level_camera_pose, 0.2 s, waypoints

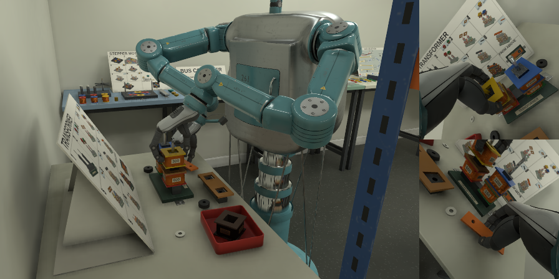R -80 430 977, -3 100 -2, -80 -3 -60, 25, tips 16 26 124, 22 66 125, 3 66 126. L -96 331 799, 1 100 1, 93 -1 38, 51, tips 15 -13 124, 21 -78 125, 4 -79 125. Base. Camera 451, 1 34 94, 100 -2 0
R480608494497600498420497440025t500500500i500500500m500500500 L476583450501600501593499538051t500500500i500500500m500500500 B500500500

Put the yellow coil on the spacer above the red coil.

R480608494497600498420497441011t500515496i499490497m501494498 L476587450500600500592500538052t500501500i500499500m500499500
